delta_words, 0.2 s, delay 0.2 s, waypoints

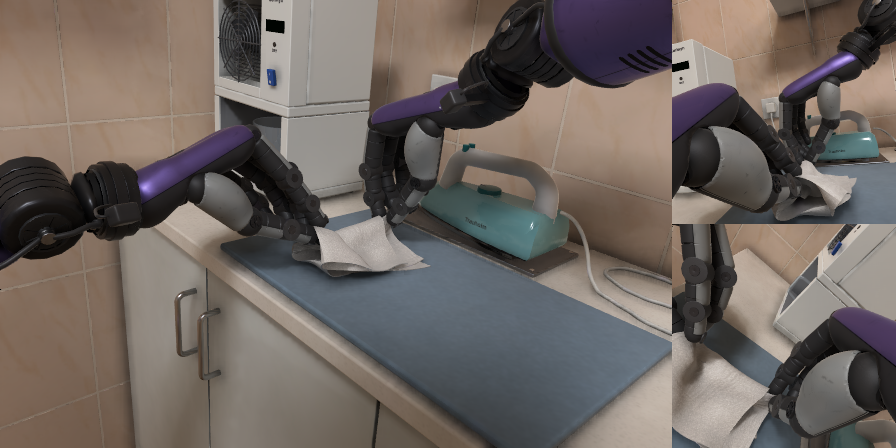R 112 300 825, -5 99 15, -61 -15 78, 0, tips 27 78 215, 37 103 219, 8 91 217, -22 93 213, -49 98 191. L -23 288 727, 76 59 27, -26 66 -71, 0, tips 25 -69 219, 36 -91 220, 7 -88 219, -22 -88 212, -48 -91 192. Camera 1204, 3 37 93, 100 -7 0

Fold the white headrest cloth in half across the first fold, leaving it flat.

R left 7 down 5 away 9 tipaway 2 ccw 1 tipleft 1t502514495i499487496m500498499r500500500l500501500 L left 9 down 6 away 13 ccw 1t504472489i499516494m501507496r500500500l500500500
